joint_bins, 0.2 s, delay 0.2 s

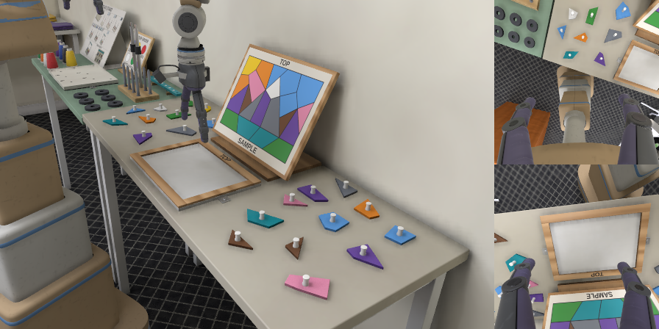R joints -34 107 -1 123 -52 -7 66, 224 -475 157, 0 0 -100, 50 87 0, 126, tips 0 -74 146, 0 74 147. L joints 121 -13 -89 89 -84 30 -76, 283 -24 376, 0 0 -100, 0 -100 0, 126, tips 0 75 146, 0 -74 147. Torso joints 640. Base. Camera -466 -1114 528, 73 51 -45, 58 -81 2

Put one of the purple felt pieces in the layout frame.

129 127 126 127 128 128 126 255 128 128 128 128 128 128 129 126 128 126 128 128 128 255 128 128 128 128 128 128 128 126 117 129
